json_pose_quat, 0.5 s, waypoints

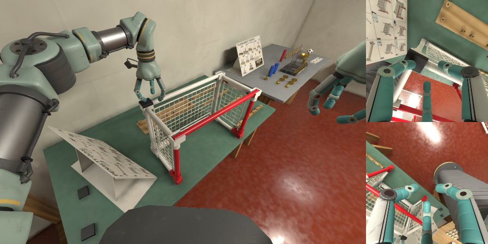R 404 -330 484, 0 0 -100, -85 52 0, 41, tips 0 -29 147, 25 15 147, -25 14 146. L 624 158 357, -2 1 -100, 99 15 -2, 54, tips 0 35 146, 31 -17 147, -31 -18 147. Base. Head 3 44. Camera 109 3 715, 72 4 -70, 5 -100 0
{"right": {"position": [0.404, -0.330, 0.484], "rotation": [0.002, 0.489, -0.872, 0.001], "gripper": 0.041, "thumb": [0.000, -0.029, 0.147], "index": [0.025, 0.015, 0.147], "middle": [-0.025, 0.014, 0.146]}, "left": {"position": [0.624, 0.158, 0.357], "rotation": [0.011, -0.651, -0.759, 0.002], "gripper": 0.054, "thumb": [0.000, 0.035, 0.146], "index": [0.031, -0.017, 0.147], "middle": [-0.031, -0.018, 0.147]}, "base": [0.000, 0.000, 0.000], "head": [0.053, 0.768]}

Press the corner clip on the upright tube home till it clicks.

{"right": {"position": [0.404, -0.331, 0.483], "index": [0.024, 0.014, 0.146]}, "left": {"position": [0.624, 0.157, 0.349], "index": [0.031, -0.018, 0.147], "middle": [-0.030, -0.017, 0.147]}}
